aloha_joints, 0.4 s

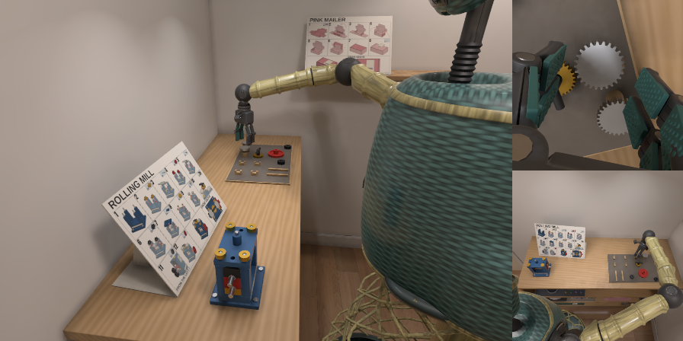R joints 106 43 61 74 107 76 -54, 897 -378 109, 0 1 -100, 99 -16 0, 66. Torso joints 657. Base. Camera 43 771 624, 51 -74 -44, -83 -56 -1
[1.843, 0.755, 1.068, 1.297, 1.860, 1.327, -0.951, 0.59, 0.657, 0.000, 0.000, 0.000]

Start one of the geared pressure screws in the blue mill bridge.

[1.840, 0.753, 1.065, 1.296, 1.853, 1.316, -0.946, 0.59, 0.657, 0.000, 0.000, 0.000]
